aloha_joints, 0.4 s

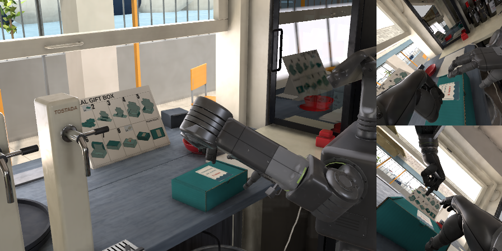R joints 38 24 -75 134 -51 -99 61, 416 -70 109, 82 -15 -55, 55 -1 83, 96, tips 15 -9 124, 21 107 124, 4 105 125, -13 101 122, -28 103 103. L joints 126 27 -132 99 -9 18 121, 483 -10 156, 11 -29 -95, -32 90 -31, 0, tips 21 -44 80, 18 -45 124, 6 -43 75, -10 -40 66, -22 -38 60. Torso joints 379. Base. Camera -267 1144 729, 56 -77 -31, -81 -59 -2
[2.206, 0.466, -2.301, 1.729, -0.159, 0.307, 2.119, 0.00, 0.021, -0.044, 0.080, 0.018, -0.045, 0.124, 0.006, -0.043, 0.075, -0.010, -0.040, 0.066, -0.022, -0.038, 0.060, 0.658, 0.413, -1.301, 2.347, -0.888, -1.731, 1.065, 1.00, 0.015, -0.009, 0.124, 0.021, 0.107, 0.124, 0.004, 0.105, 0.125, -0.013, 0.101, 0.122, -0.028, 0.103, 0.103, 0.379, 0.000, 0.000, 0.000]

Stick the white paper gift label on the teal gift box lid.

[2.367, 0.666, -2.479, 1.872, -0.157, 0.151, 2.174, 0.00, 0.021, -0.045, 0.080, 0.018, -0.047, 0.124, 0.006, -0.043, 0.075, -0.009, -0.040, 0.066, -0.022, -0.038, 0.060, 0.735, 0.629, -1.084, 2.448, -0.607, -1.631, 1.066, 1.00, 0.015, -0.012, 0.123, 0.021, 0.105, 0.124, 0.004, 0.106, 0.126, -0.013, 0.107, 0.122, -0.029, 0.105, 0.102, 0.380, 0.000, 0.000, 0.000]
